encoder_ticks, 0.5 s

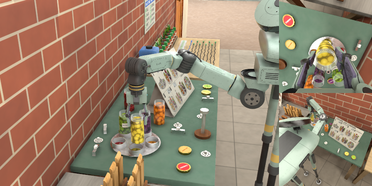R joints 7 113 -87 73 -68 99 -34, 718 312 164, 0 0 -100, 98 21 -1, 57. Torso joints 618. Base. Camera 416 1539 848, 21 -89 -40, -97 -23 -1
2126,3336,1058,2878,1271,3180,1663,57,618,0,0,2048

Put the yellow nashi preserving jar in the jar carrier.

2117,3334,1052,2858,1265,3179,1656,47,618,0,0,2048
